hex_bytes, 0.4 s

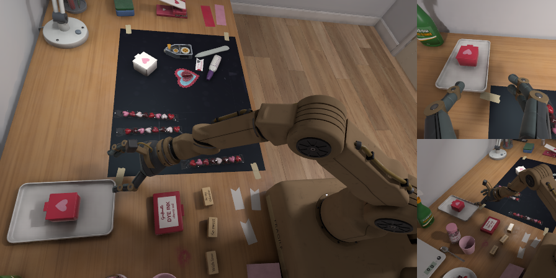R -117 551 204, -83 54 -15, -21 -6 98, 70, tips 0 -43 122, 10 41 123, -10 41 123. Camera 625, 15 87 48, 99 -17 0

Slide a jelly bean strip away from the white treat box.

5F8AA84B97F08046F4554800800800800800800800800800
